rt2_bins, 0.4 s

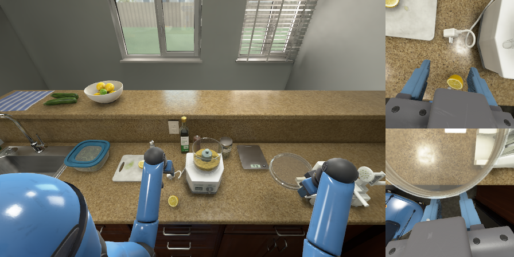R 626 -225 1167, 31 -1 -95, 59 -79 20, 33. L 507 374 1096, 35 13 -93, 35 -93 0, 66. Base. Head 25 38. Camera 110 37 1768, 71 33 -62, 42 -91 0

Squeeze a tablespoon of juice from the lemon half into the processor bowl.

0 154 194 150 128 133 144 251 128 128 128 128 128 128 76 128 128 128 128 128
